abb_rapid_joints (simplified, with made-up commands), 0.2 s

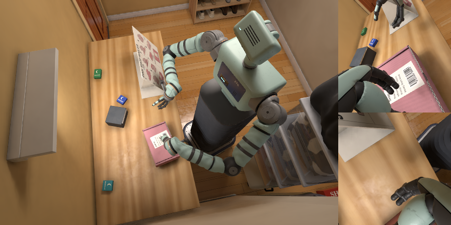R joints 32 43 -48 126 70 -120 -67, 415 -185 152, 88 -10 -47, -46 5 -88, 53, tips 13 6 105, 18 71 106, 3 72 106. L joints 51 31 -46 88 95 -90 1, 470 62 150, -3 17 -98, -21 96 18, 45, tips 13 -11 105, 18 -68 105, 3 -68 105. Torso joints 389. Base. Camera 575 314 1300, -17 -34 -93, -87 49 -2
T_ROB_R: MoveAbsJ [32.0,43.5,-48.0,125.8,70.2,-119.9,-67.0], v10, fine, tool0;
T_ROB_R: g_MoveTo 52.6;
T_ROB_R: Set_thumb [12.8,6.5,104.6];
T_ROB_R: Set_index [17.5,71.5,105.6];
T_ROB_R: Set_middle [3.1,72.0,105.6];
T_ROB_L: MoveAbsJ [51.2,31.2,-46.2,88.0,95.3,-90.2,0.7], v10, fine, tool0;
T_ROB_L: g_MoveTo 44.9;
T_ROB_L: Set_thumb [12.8,-11.0,104.6];
T_ROB_L: Set_index [17.8,-68.5,105.4];
T_ROB_L: Set_middle [3.2,-68.4,105.3];
Set_torso [389.4];
Set_base [0.0,0.0,0.0];

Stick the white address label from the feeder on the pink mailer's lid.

T_ROB_R: MoveAbsJ [32.0,43.5,-47.9,125.9,70.3,-120.0,-66.9], v10, fine, tool0;
T_ROB_R: g_MoveTo 52.9;
T_ROB_R: Set_thumb [12.9,6.3,104.6];
T_ROB_R: Set_index [17.5,71.7,105.6];
T_ROB_R: Set_middle [3.1,71.8,105.8];
T_ROB_L: MoveAbsJ [46.7,36.8,-40.8,90.0,96.1,-88.2,-1.9], v300, fine, tool0;
T_ROB_L: g_MoveTo 52.6;
T_ROB_L: Set_thumb [12.8,-6.8,104.5];
T_ROB_L: Set_index [17.8,-71.7,105.3];
T_ROB_L: Set_middle [3.3,-72.2,105.2];
Set_base [0.0,0.1,0.0];
